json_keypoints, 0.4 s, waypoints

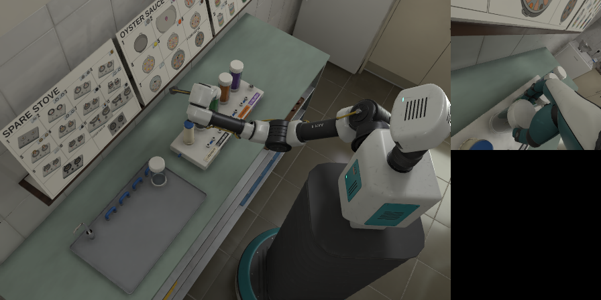R 510 -449 189, 0 1 -100, -14 -99 -1, 51, tips 15 13 124, 24 79 126, 6 80 126, -10 43 56, -22 42 51. Base. Camera 491 520 1485, -5 -51 -86, -100 -2 8
{"arm": {"points": [509.5, -449.4, 308.7, 515.2, -413.2, 189.0, 504.9, -483.8, 188.4], "thumb": [14.8, 13.2, 124.3], "index": [23.7, 79.3, 125.6], "middle": [6.5, 79.9, 125.7], "ring": [-10.4, 42.9, 55.6], "little": [-22.1, 42.2, 50.6]}, "base": [0.0, 0.0, 0.000]}

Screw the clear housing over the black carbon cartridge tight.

{"arm": {"points": [510.4, -447.7, 308.6, 520.8, -421.7, 188.5, 498.2, -473.4, 188.7], "thumb": [16.1, 27.1, 122.6], "index": [22.7, 72.4, 125.0], "middle": [6.4, 71.8, 124.2], "ring": [-10.2, 42.3, 55.7], "little": [-21.4, 41.3, 51.0]}, "base": [0.0, 0.2, 0.000]}
